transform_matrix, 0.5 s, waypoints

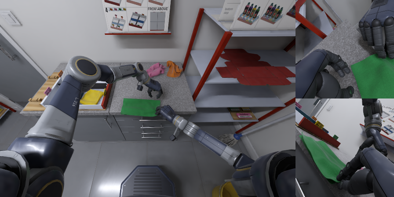R 475 -62 11, 48 49 -73, 51 52 68, 0, tips 11 34 126, 23 45 124, 6 48 123, -10 43 56, -22 41 51. L 584 -47 52, 0 1 -100, 3 100 1, 27, tips 15 -26 124, 24 -68 125, 6 -68 125, -10 -40 66, -22 -39 59. Base. Head 0 52. Camera 108 -1 636, 61 0 -79, 0 -100 0
right matrix: -0.711 0.514 0.480 0.475 0.703 0.520 0.485 -0.062 0.000 0.682 -0.731 0.011; gripper: 0.000; thumb: 0.011 0.034 0.126; index: 0.023 0.045 0.124; middle: 0.006 0.048 0.123; ring: -0.010 0.043 0.056; little: -0.022 0.041 0.051
left matrix: -1.000 0.027 0.003 0.584 0.027 1.000 0.009 -0.047 -0.002 0.009 -1.000 0.052; gripper: 0.027; thumb: 0.015 -0.026 0.124; index: 0.024 -0.068 0.125; middle: 0.006 -0.068 0.125; ring: -0.010 -0.040 0.066; little: -0.022 -0.039 0.059
base: 0.000 0.000 0.000
head: 0.000 0.908

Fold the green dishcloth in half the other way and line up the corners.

right matrix: -0.711 0.515 0.480 0.476 0.704 0.521 0.483 -0.063 -0.001 0.681 -0.732 0.010; thumb: 0.020 0.080 0.103; index: 0.018 0.030 0.116; middle: 0.004 0.032 0.114; little: -0.021 0.041 0.051
left matrix: -0.998 0.068 0.001 0.576 0.068 0.998 0.001 -0.059 -0.001 0.001 -1.000 0.045; little: -0.021 -0.039 0.059
